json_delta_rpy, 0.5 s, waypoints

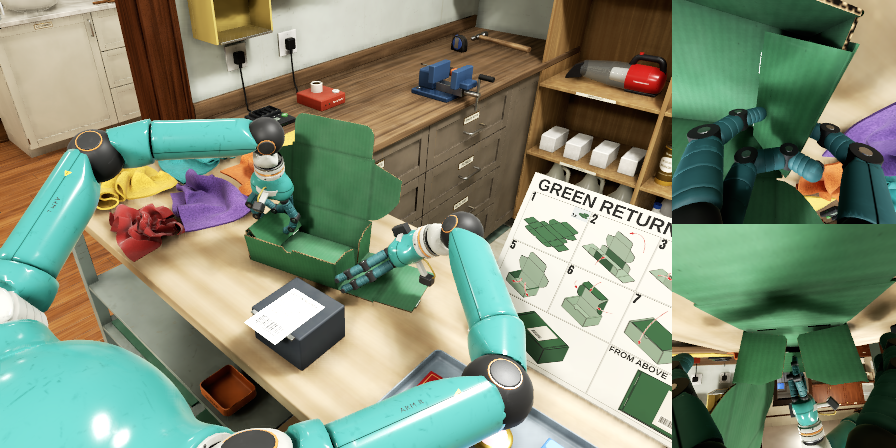R 645 -87 897, 8 81 -59, -100 9 -1, 126, tips 0 -100 127, 12 100 130, -12 100 130. L 643 138 914, 20 13 -97, -22 97 9, 12, tips 0 26 140, 12 -27 145, -12 22 97. Base. Camera -128 -489 1555, 71 44 -55, 51 -86 -2

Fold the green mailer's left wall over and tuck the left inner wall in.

{"right": {"thumb": {"thumb_x": 0.0, "thumb_y": -0.4, "thumb_z": 0.6}, "index": {"index_x": 0.0, "index_y": 0.3, "index_z": -0.2}, "middle": {"middle_x": 0.0, "middle_y": -0.4, "middle_z": 0.0}}, "left": {"position": {"x": -0.2, "y": 0.1, "z": 0.4}, "rotation": {"roll": 0.2, "pitch": -0.1, "yaw": 0.1}, "grip": 0.00, "thumb": {"thumb_x": 0.0, "thumb_y": -3.0, "thumb_z": -1.0}, "index": {"index_x": 0.0, "index_y": 4.6, "index_z": 1.3}, "middle": {"middle_x": 0.0, "middle_y": -0.3, "middle_z": -0.5}}}
